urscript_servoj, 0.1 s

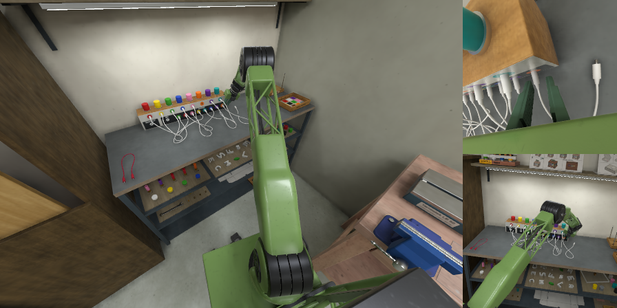R joints 14 55 68 40 43 -44, 1133 -159 54, 42 35 -84, 14 -94 -32, 24. Torso joints 584. Base. Camera 17 168 648, 67 -23 -71, -32 -95 0
servoj([0.2445, 0.9526, 1.1900, 0.6900, 0.7587, -0.7640])
rq_move(197)
set_torso([0.584])
set_base([0.000, 0.000, 0.0000])

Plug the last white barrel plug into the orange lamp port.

servoj([0.2369, 0.9296, 1.2062, 0.4377, 0.6547, -0.5570])
set_base([0.000, 0.000, 0.0003])
